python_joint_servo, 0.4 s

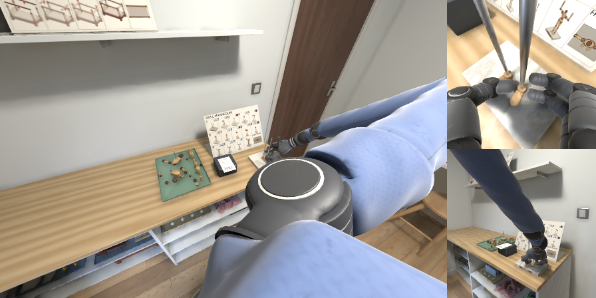R joints 65 126 -113 106 -6 24 158, 270 -862 40, 66 15 -74, 18 -98 -3, 22, tips 0 -23 159, 15 21 160, -15 21 160. Torso joints 718. Base. Head -56 40. Camera 97 -81 724, 43 -63 -64, -83 -56 0
arm.servo_j([1.127, 2.196, -1.977, 1.851, -0.105, 0.427, 2.758])
arm.gripper.move(0.022)
arm.move_thumb(0.000, -0.023, 0.159)
arm.move_index(0.015, 0.021, 0.160)
arm.move_middle(-0.015, 0.021, 0.160)
torso.move(0.718)
base.move(0.000, 0.000, 0.000)
head.move(-0.981, 0.695)

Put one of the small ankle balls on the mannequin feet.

arm.servo_j([1.084, 2.203, -1.945, 1.829, -0.114, 0.481, 2.689])
arm.gripper.move(0.028)
arm.move_thumb(0.000, -0.026, 0.159)
arm.move_index(0.015, 0.024, 0.160)
arm.move_middle(-0.015, 0.025, 0.161)
head.move(-0.978, 0.695)
